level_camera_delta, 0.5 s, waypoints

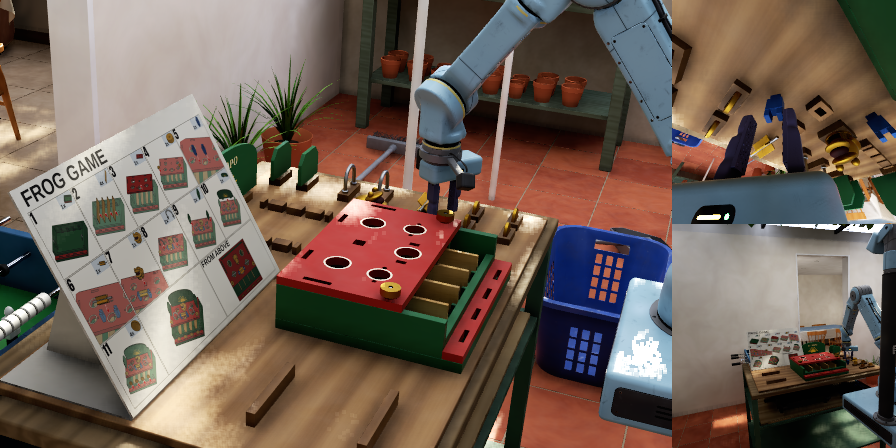R 201 666 1526, 0 100 0, -83 1 -55, 32. Camera 730, 2 42 91, 100 -5 0

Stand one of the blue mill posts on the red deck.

R502519501500500500500
